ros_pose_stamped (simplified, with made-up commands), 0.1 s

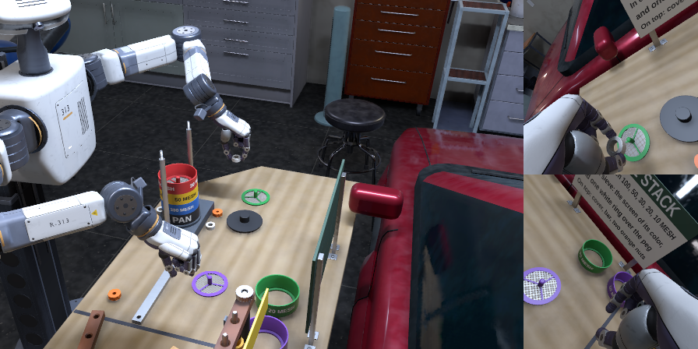R 502 -342 153, 0 0 -100, 98 20 0, 11, tips 15 28 125, 15 66 125, 6 43 74, -10 40 66, -21 39 60. L 531 154 161, 0 0 -100, -100 -4 0, 10, tips 15 -28 124, 15 -63 126, 7 -44 64, -10 -41 57, -21 -40 52. Base. Camera 766 -1144 917, -10 84 -53, 99 14 3
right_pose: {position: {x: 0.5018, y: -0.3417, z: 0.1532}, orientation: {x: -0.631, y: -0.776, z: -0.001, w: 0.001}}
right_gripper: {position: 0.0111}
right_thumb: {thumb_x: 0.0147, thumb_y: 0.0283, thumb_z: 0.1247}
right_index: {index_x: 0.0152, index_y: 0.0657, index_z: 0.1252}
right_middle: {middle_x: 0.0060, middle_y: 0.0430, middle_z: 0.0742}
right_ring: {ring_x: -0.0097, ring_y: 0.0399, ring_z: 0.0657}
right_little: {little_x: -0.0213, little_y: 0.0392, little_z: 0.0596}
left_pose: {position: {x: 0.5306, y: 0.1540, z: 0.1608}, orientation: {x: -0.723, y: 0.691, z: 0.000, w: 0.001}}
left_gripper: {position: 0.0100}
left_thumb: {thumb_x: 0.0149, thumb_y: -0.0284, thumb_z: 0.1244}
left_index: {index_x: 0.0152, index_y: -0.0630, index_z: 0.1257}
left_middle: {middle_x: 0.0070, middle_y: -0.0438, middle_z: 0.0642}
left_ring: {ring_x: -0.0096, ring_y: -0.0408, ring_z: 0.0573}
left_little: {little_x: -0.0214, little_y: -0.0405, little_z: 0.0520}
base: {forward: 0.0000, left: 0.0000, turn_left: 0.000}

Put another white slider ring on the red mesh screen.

right_pose: {position: {x: 0.5018, y: -0.3417, z: 0.1531}, orientation: {x: -0.631, y: -0.776, z: -0.001, w: 0.002}}
right_thumb: {thumb_x: 0.0147, thumb_y: 0.0278, thumb_z: 0.1247}
right_index: {index_x: 0.0158, index_y: 0.0662, index_z: 0.1250}
right_middle: {middle_x: 0.0059, middle_y: 0.0432, middle_z: 0.0745}
right_ring: {ring_x: -0.0098, ring_y: 0.0396, ring_z: 0.0655}
right_little: {little_x: -0.0208, little_y: 0.0391, little_z: 0.0592}
left_pose: {position: {x: 0.5209, y: 0.1075, z: 0.1850}, orientation: {x: -0.723, y: 0.691, z: 0.000, w: 0.000}}
left_gripper: {position: 0.0000}
left_thumb: {thumb_x: 0.0159, thumb_y: -0.0407, thumb_z: 0.1213}
left_index: {index_x: 0.0170, index_y: -0.0503, index_z: 0.1224}
left_middle: {middle_x: 0.0060, middle_y: -0.0448, middle_z: 0.0624}
left_ring: {ring_x: -0.0106, ring_y: -0.0417, ring_z: 0.0564}
left_little: {little_x: -0.0211, little_y: -0.0405, little_z: 0.0517}
